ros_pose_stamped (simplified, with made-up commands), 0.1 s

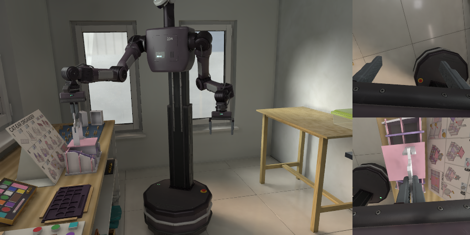R 669 -274 989, -1 0 -100, 50 -87 0, 4. L 245 370 832, 17 3 -99, 17 -99 0, 110. Base. Camera 1661 611 1251, -92 -33 -22, -33 94 -3
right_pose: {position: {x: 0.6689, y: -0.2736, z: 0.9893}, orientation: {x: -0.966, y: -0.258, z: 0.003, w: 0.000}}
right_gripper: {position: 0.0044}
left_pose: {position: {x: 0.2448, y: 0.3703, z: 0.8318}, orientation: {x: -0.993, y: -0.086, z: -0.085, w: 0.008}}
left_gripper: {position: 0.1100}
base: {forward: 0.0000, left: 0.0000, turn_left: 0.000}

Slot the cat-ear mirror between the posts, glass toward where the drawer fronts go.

right_pose: {position: {x: 0.6681, y: -0.2734, z: 0.9873}, orientation: {x: -0.966, y: -0.258, z: 0.003, w: 0.000}}
right_gripper: {position: 0.0000}
left_pose: {position: {x: 0.2446, y: 0.3702, z: 0.8319}, orientation: {x: -0.993, y: -0.086, z: -0.085, w: 0.008}}
base: {forward: -0.0001, left: -0.0002, turn_left: 0.000}
